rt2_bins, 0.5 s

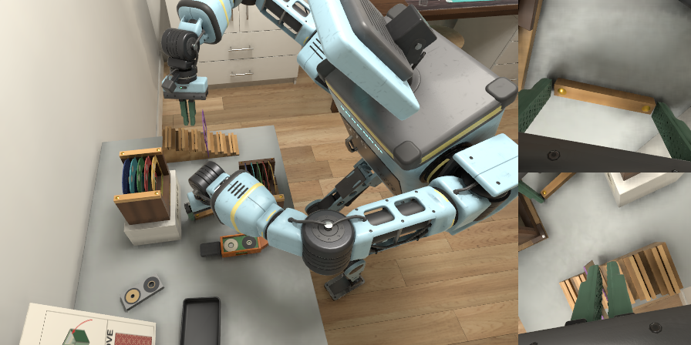R 522 -290 189, 14 27 -95, 89 -46 -1, 8. L 546 -91 19, -1 -20 -98, 100 -4 0, 110. Base. Camera 637 399 860, -26 -53 -81, -91 42 1

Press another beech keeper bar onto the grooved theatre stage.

0 128 128 128 128 128 128 236 128 128 126 128 128 128 46 128 128 128
